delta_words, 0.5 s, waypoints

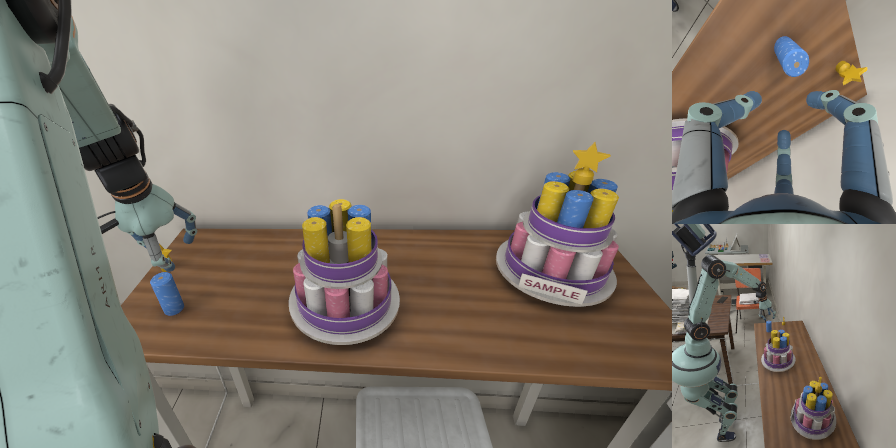R -343 393 544, -3 96 26, -25 -26 93, 58, tips 0 -37 147, 32 19 147, -32 18 147. Base. Camera 559, -4 55 84, 100 7 0

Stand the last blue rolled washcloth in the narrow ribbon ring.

R left 44 down 40 away 4 tipaway 2 ccw 8 open 1t500500500i501500500m500501500 B500500500
